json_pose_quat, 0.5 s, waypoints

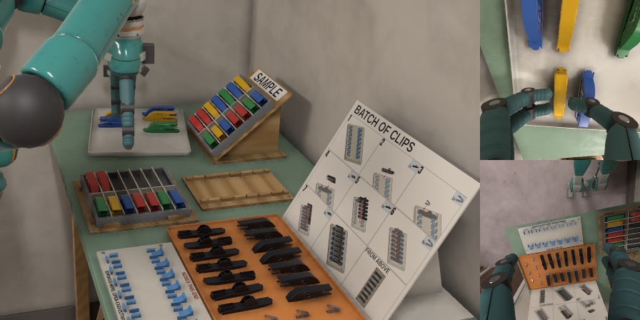R 382 -255 1112, 0 0 -100, 0 100 0, 126, tips 0 -75 146, 12 74 147, -12 74 147. L 415 575 833, -1 -1 -100, -2 -100 1, 21, tips 0 19 129, 12 -18 131, -12 -18 131. Base. Camera 313 -1398 1545, 21 89 -40, 98 -20 5
{"right": {"position": [0.382, -0.255, 1.112], "rotation": [0.002, -0.001, -1.000, 0.000], "gripper": 0.126, "thumb": [0.000, -0.075, 0.146], "index": [0.012, 0.074, 0.147], "middle": [-0.012, 0.074, 0.147]}, "left": {"position": [0.415, 0.575, 0.833], "rotation": [0.003, 1.000, -0.010, -0.003], "gripper": 0.021, "thumb": [0.000, 0.019, 0.129], "index": [0.012, -0.018, 0.131], "middle": [-0.012, -0.018, 0.131]}, "base": [0.000, 0.000, 0.000]}

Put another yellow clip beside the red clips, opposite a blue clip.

{"left": {"position": [0.415, 0.575, 0.826], "gripper": 0.010, "thumb": [0.000, 0.014, 0.129], "index": [0.012, -0.012, 0.130], "middle": [-0.012, -0.012, 0.130]}}
